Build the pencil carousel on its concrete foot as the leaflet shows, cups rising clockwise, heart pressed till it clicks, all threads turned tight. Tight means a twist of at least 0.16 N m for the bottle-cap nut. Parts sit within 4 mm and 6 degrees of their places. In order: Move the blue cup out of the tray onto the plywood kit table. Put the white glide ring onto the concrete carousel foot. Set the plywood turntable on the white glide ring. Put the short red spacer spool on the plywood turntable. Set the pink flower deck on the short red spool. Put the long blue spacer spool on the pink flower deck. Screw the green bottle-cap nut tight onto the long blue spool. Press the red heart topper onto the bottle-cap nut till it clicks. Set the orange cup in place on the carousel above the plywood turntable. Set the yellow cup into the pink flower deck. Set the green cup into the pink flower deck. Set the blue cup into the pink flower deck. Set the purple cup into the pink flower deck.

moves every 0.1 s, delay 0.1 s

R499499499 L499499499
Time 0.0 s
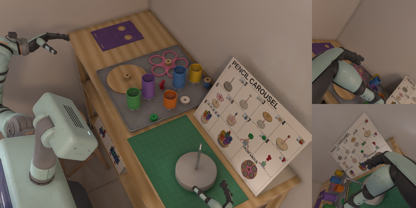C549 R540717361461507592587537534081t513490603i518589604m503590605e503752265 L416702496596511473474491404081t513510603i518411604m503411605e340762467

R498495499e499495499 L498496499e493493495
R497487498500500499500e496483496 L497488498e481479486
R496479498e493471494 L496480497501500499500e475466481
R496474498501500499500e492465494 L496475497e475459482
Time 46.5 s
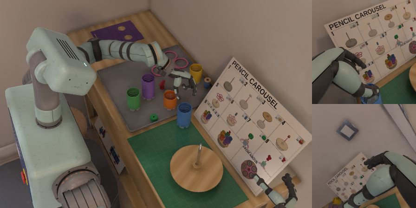C549 R574689352478507597591537518081t513490603i518589604m503590605e502713278 L531733464517587453406501467030t513490604i513432606m505463562e442722512

L486512548501508500500
L486516546501507500500
L486519545501506500500e479510503
L486522543501505500500e482512501
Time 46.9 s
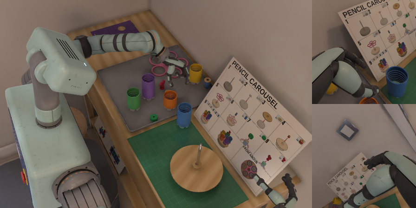C549 R574689352478507597591537518081t513490603i518589604m503590605e502713278 L525740485512587452403501478030t513490604i513432606m505463562e429723517

L486526541501503501500e484511499
L485528539501502501500
L485530536
L487531530502499500500
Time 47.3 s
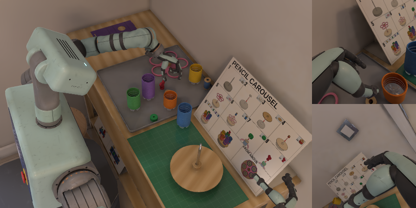C549 R574689353478507597591537518081t513490603i518589604m503590605e502713278 L519754505509587452402500482030t513490604i513432606m505463562e420729517

L490529523
L494522514
L496516506
L498507501
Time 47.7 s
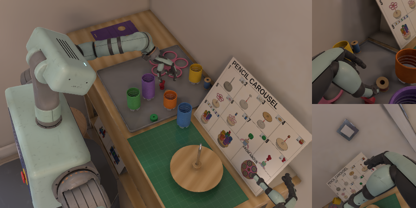C549 R574689353478507597591537518081t513490603i518589604m503590605e502713278 L516765512509588453402500481030t513490604i513432606m505463562e417733516

L499501500
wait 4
L499498499
hold
hold
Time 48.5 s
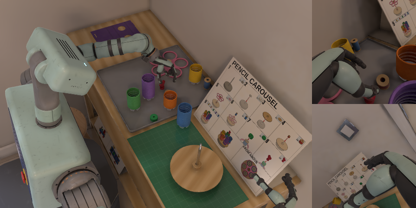C549 R574689353478507597591537518081t513490603i518589604m503590605e502713278 L516765512509588454402500481030t513490604i513432606m505463562e417733515

hold
L499506495500499500500
L500513491
L501518489500499500500
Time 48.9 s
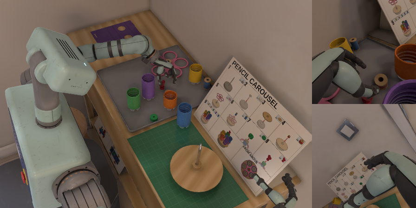C549 R574689353478507597591537518081t513490603i518589604m503590605e502713278 L516768510509588454402500480030t513490604i513432606m505463562e417735515

L502519488
L501516490
L500511493
L499505497
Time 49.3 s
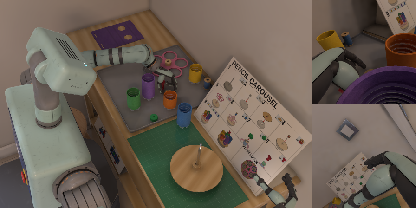C549 R574689353478507597591537518081t513490603i518589604m503590605e502713278 L517775506509588454402500480030t513490604i513432606m505463562e417739513

hold
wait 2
L500499500t500494500i500505500
hold
L499499499
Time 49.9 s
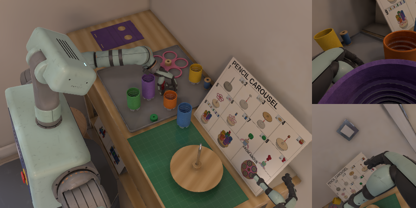C549 R574689353478507597591537518081t513490603i518589604m503590605e502713278 L517776506510588454402500480029t513490604i513432606m505463562e417739512

Lt500496500i500505500
Lt500497500i500506500
Lt499497500
Lt499496500i499506500
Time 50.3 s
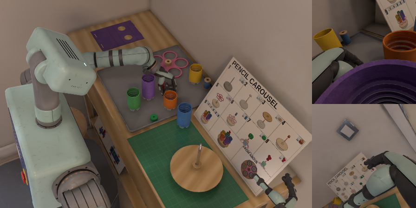C549 R574689353478507597591537518081t513490603i518589604m503590605e502713278 L517777506510588454402500480019t513483604i513440606m505463562e417740512

Li500506500
Lt500496500i500506500
Lt501500500i500503499
Lt501495499i501506498m500500499
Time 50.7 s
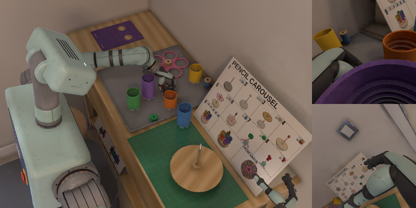C549 R574689353478507597591537518081t513490603i518589604m503590605e502713278 L517777506510588454402500480015t513481605i513445606m505463562e417740512

Lt501489498i502511497m500500497
Lt501485497i502513496
L499496500m500500497
L499493500t501485497i502514496m500500497
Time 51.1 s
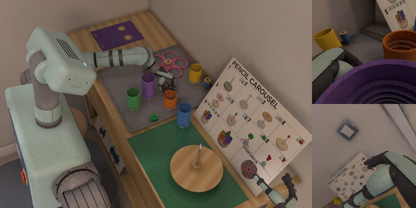C549 R574689353478507597591537518081t513490603i518589604m503590605e502713278 L517777506510588454402500480013t513481604i513446605m506463560e417740512

L499485500
L499476499m500500497
L500466498
L502457495500499500500
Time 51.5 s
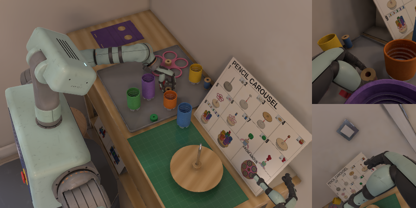C549 R574689353478507597591537518081t513490603i518589604m503590605e502713278 L517771506510588454402500480013t513480605i513446606m506463557e417737514

L505452491500498500500m500500498
L508453485499497500500
L512462476499496500500
L516473467500495500500m500499498e522494499
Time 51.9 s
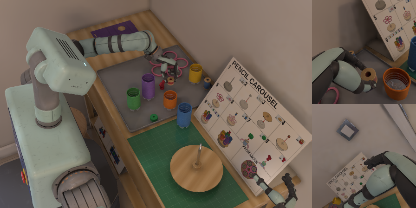C549 R574689353478507597591537518081t513490603i518589604m503590605e502713278 L520751502511588454403500477013t513480605i513446606m506463555e420727518

L520486460500495500500
L521496455500495500500
L519499452500496499500
L517498452499497499500
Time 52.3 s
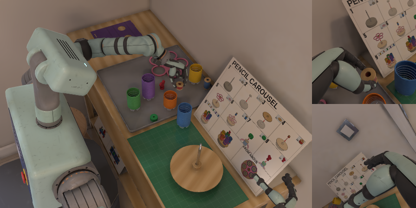C549 R574689353478507597591537518081t513490603i518589604m503590605e502713278 L529745482514588456405500468013t513480605i513446606m506462553e434727515

L515494452
L514490452
L512486452
L510483453500501500500
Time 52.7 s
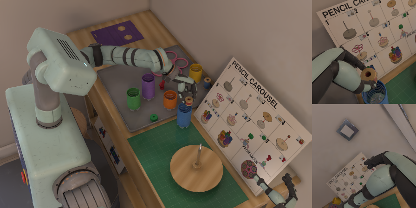C549 R574689352478507597591537518081t513490603i518589604m503590605e502713278 L536743463516588455406500466013t513480605i513446606m506462553e444727509

L508481454500503500500e532494479
L506480453500504500500
L504479453500504499500
L503478454499504499500
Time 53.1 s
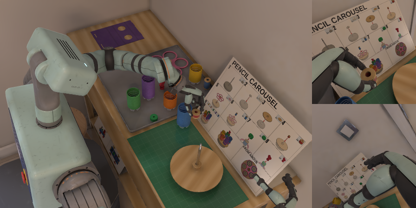C549 R574689352478507597591537518081t513490603i518589604m503590605e502713278 L540735442514588455405500470013t513480605i513446606m506462553e458723500

L502478454499505500500
L501480454500505500500
L499484457500505500500
L497489463500505500500
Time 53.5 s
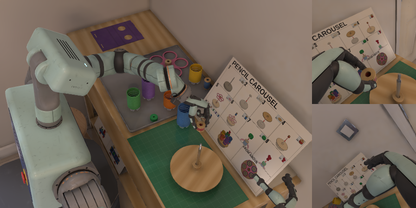C549 R574689352478507597591537518081t513490603i518589604m503590605e502713278 L541727421511588454403500476013t513480605i513446606m506462553e470717490

L497495474
L497501485499502499500
L498502494
hold
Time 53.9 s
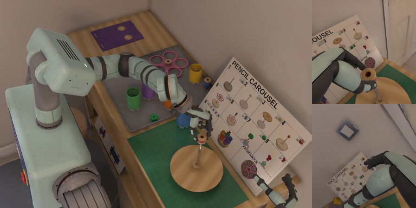C549 R574689352478507597591537518081t513490603i518589604m503590605e502713278 L540725408509588454402500482013t513480605i513446606m506462553e475715482

hold
hold
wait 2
L498499501
L498499502
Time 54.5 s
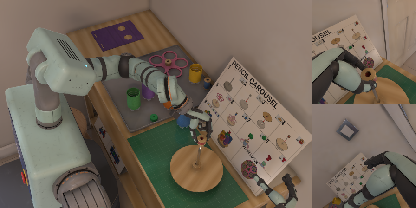C549 R574689352478507597591537518081t513490603i518589604m503590605e502713278 L540726408509588453402500482013t513480605i513446606m506462553e475715482

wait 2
L498498500
hold
L498500500
L499505500501500501500
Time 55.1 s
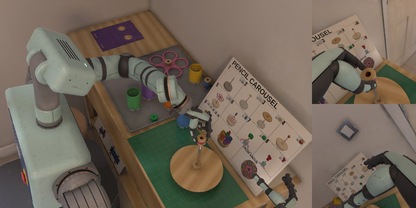C549 R574689352478507597591537518081t513490603i518589604m503590605e502713278 L540726408509588453402500482013t513480605i513446606m506462553e475715483

L499508500
L499509500
L498511500
L498515501
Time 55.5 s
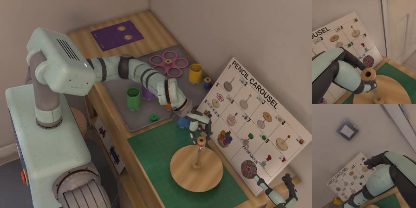C549 R574689352478507597591537518081t513490603i518589604m503590605e502713278 L540730408508589454402499482013t513480605i513446606m506462553e474718482

L498519501
L498522500
L499526500
L499533500
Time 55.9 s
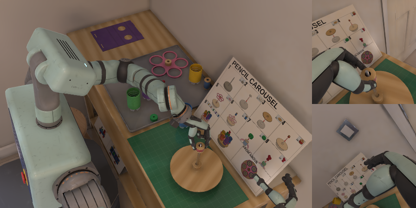C549 R574689352478507597591537518081t513490603i518589604m503590605e502713278 L540738408508589454402499482013t513479605i513446606m506462553e473723482

L498536500
L498535500
L498529501
L498520501
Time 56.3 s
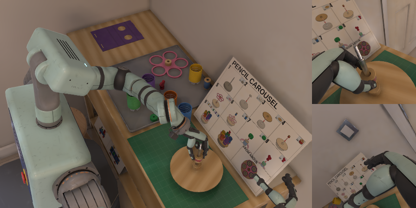C549 R574689352478507597591537518081t513490603i518589604m503590605e502713278 L540755408508589454402499482013t513479605i513446606m506462553e468734481

L498510500
L498503500
hold
hold
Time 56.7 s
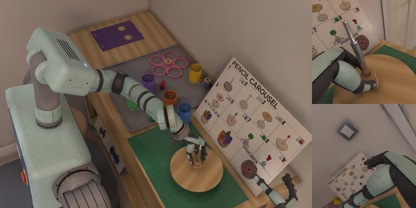C549 R574689352478507597591537518081t513490603i518589604m503590605e502713278 L540760408508589454402499482013t513479605i513445606m506462553e467736481

L499498500t501493498i501508498
Lt500501500i500501500
Li500499500
Lt500501500i500498500
Lt500502500i500498500
L498497501t500503500i500497500
L498494504t500508500i500491500m500501503
L497490510499499500500t500511500i500487499m500500505
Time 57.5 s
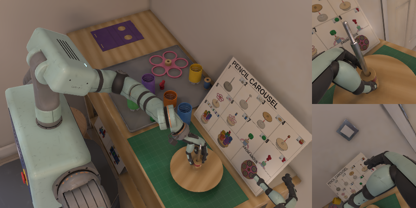C549 R574689352478507597591537518081t513490603i518589604m503590605e502713278 L540759408508589454402499482018t513482605i513442606m506462553e467736481

L495485520499496500500t500507500i500490499m500500505
L492481530500493500500m500500505
L490481540500491500500m500500504
L489482547499489499500m500501504
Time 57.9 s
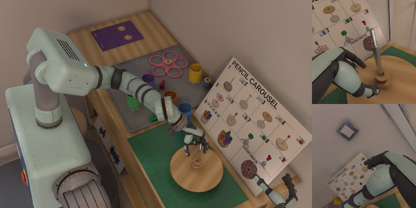C549 R574689352478507597591537518081t513490603i518589604m503590605e502713278 L538753419511588454403499474032t513491605i513431605m506463559e462733490

L488484550499487499500
L488487551499487500500
L488491552499487500500
L489493552499486500500
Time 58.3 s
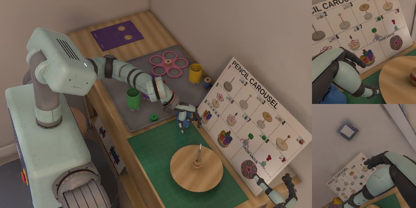C549 R574689352478507597591537518081t513490603i518589604m503590605e502713278 L534747438520587455409499459032t513491605i513430605m506463562e455731500

L489495552499486500500
L489497552500486499500
L490499553500486499500
L490502553499487499500
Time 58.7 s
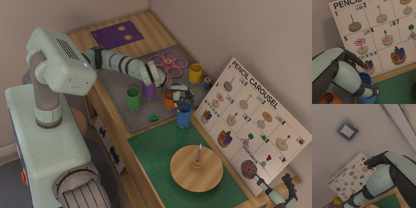C549 R574689352478507597591537518081t513490603i518589604m503590605e502713278 L531746461529586459420499440032t513491605i513430605m506463562e442729509

L490504552499487499500
L489505551500486499500
L489506551500486499500
L489507551500486499500
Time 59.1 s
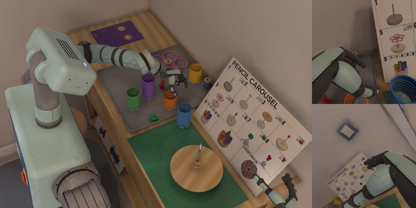C549 R574689352478507597591537518081t513490603i518589604m503590605e502713278 L527748488540585466436499424032t513491605i513430605m506463562e427728516

L488508551500485499500
L487508551500485499500
L486508550500485499500
L485509549500484499500
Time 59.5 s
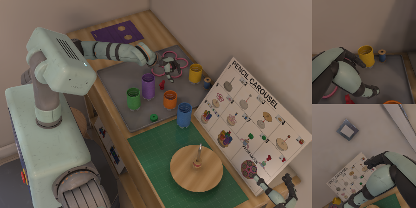C549 R574689352478507597591537518081t513490603i518589604m503590605e502713278 L523751508546585474452500413032t513491605i513430605m506463562e420727518

L484509549500483499500e488498502
L483510549500483499500e490498502
L482510548500483499500e492501500
L482511547501482499500e495503499
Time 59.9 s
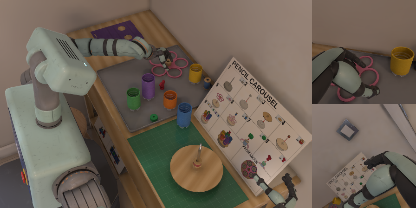C549 R574689353478507597591537518081t513490603i518589604m503590605e502713278 L516757533553584487478499403032t513491605i513430605m506463562e412727519

L484511542501483499500
L486512536500485499500
L492510526500489499500
L497509516501494500500
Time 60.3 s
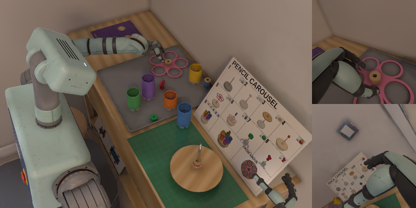C549 R574689353478507597591537518081t513490603i518589604m503590605e502713278 L511761550556583499499499400032t513491605i513430605m506463562e411728519

L499505507501497500500
hold
hold
hold
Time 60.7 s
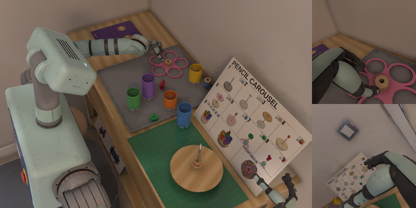C549 R574689353478507597591537518081t513490603i518589604m503590605e502713278 L510764555556583503505500400032t513491605i513430605m506463562e413729518

hold
hold
hold
L500499499
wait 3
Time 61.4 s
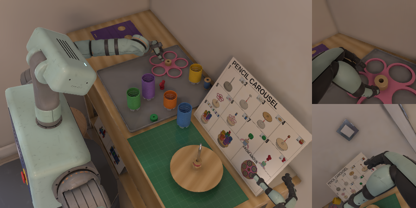C549 R574689353478507597591537518081t513490603i518589604m503590605e502713278 L510764554556583503505500400032t513491605i513430605m506463562e413729518

L503505500
L508512500
L511517500
L512518500
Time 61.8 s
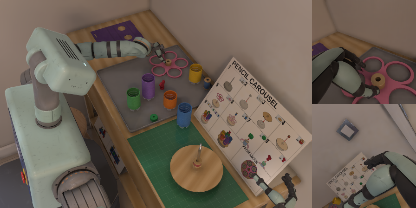C549 R574689353478507597591537518081t513490603i518589604m503590605e502713278 L514770554556583503505500400032t513491605i513430605m506463562e417732516

L510514500
L506509500
L502504500
hold
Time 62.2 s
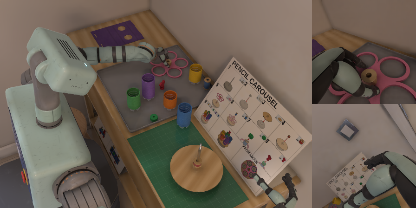C549 R574689353478507597591537518081t513490603i518589604m503590605e502713278 L517775555556583503505500400032t513491605i513430605m506463562e420735514

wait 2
L499499500t500496500i500505500
L500500500
Lt500496500i500505500
Lt500496500i500505500
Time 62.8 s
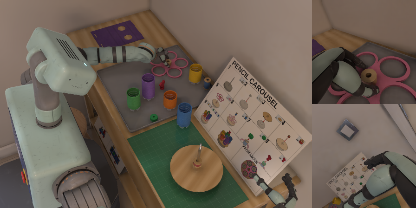C549 R574689353478507597591537518081t513490603i518589604m503590605e502713278 L517775555556583503505500400028t513489605i513434605m506463562e421735514

Lt500496500i500505500
Lt500496500
Lt500495500i500504500
Lt500495500i500504500
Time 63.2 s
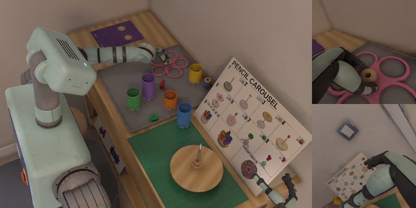C549 R574689353478507597591537518081t513490603i518589604m503590605e502713278 L517775555556583503505500400021t513485605i513439605m506463562e421735514

Lt500495500i500504500
Lt500496499
Lt500489497i501510497m500500498
Lt501482495i502518495m500500497
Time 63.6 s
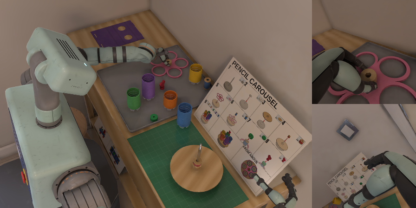C549 R574689353478507597591537518081t513490603i518589604m503590605e502713278 L517775555556583503505500400016t513481605i513441605m506463562e421735514

L499498500t502480494i503520493
L499494500t502480494i503520494m500500497
L499489499t502480494m500500497
L499480498
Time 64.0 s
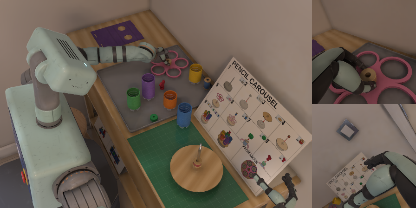C549 R574689353478507597591537518081t513490603i518589604m503590605e502713278 L517773555556583503505500400015t513480604i514442605m506463558e421734514

L500471495500501500500m500500497e500488506
L502463489500502500500e500485507
L505458482500504500500e502486506
L508459472500506500500m500500498e504488504
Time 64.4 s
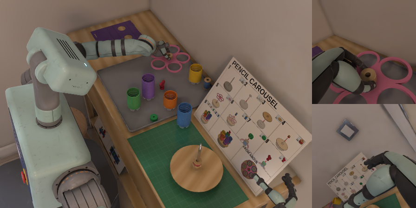C549 R574689353478507597591537518081t513490603i518589604m503590605e502713278 L519758550556583501502500400015t512480604i514442605m506463555e420729517

L509463465500508500500
L510469460500509500500
L511475457500510500500
L512478455499511499500t503481494m500499499
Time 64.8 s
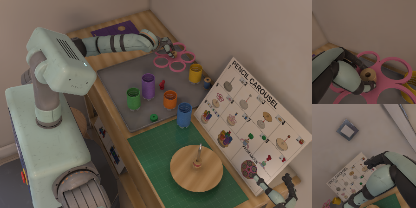C549 R574689353478507597591537518081t513490603i518589604m503590605e502713278 L523745532556583494489501401015t512480604i514442605m506463554e423726518

L512482454499512500500
L512484453500512500500
L511485452500513500500e517497496
L511485452499514500500e518496496
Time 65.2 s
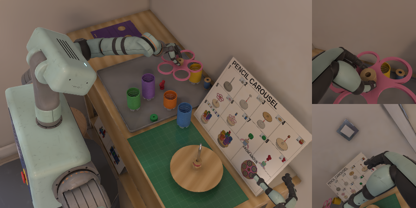C549 R574689353478507597591537518081t513490603i518589604m503590605e502713278 L529738511554583484471501404015t513479604i514442605m506462553e430725516

L510485452499514500500e519498495
L509487452500514500500e520499494
L509486452500515500500
L508486452499515500500
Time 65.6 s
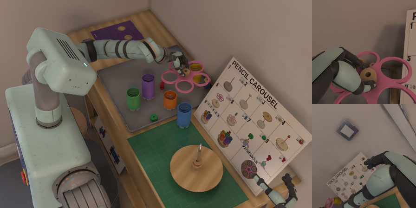C549 R574689353478507597591537518081t513490603i518589604m503590605e502713278 L532733492550583475454501411015t513479604i514442605m506462553e436724514

L507486452499515500500
L507487452500515500500
L507487452500515499500
L506488451499515499500
